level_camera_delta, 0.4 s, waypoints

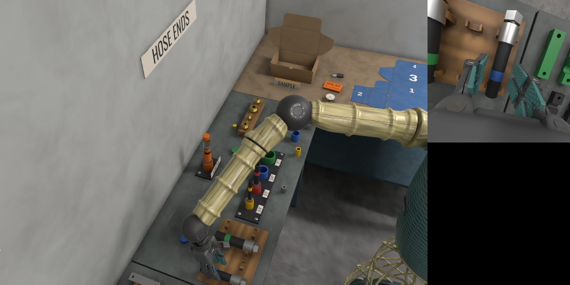R -46 1316 658, 25 96 -10, -38 0 -92, 50. Base. Camera 1388, -3 72 69, 100 4 0

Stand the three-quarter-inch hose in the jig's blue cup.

R500538501500500500500 B500500500
